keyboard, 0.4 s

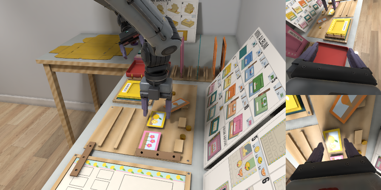R 24 427 590, 0 100 0, 97 0 -25, 66. L -60 357 1003, 23 55 -80, -91 40 2, 94. Base. Camera 463, -3 52 86, 100 5 0

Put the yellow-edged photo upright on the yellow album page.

R> f14 w1
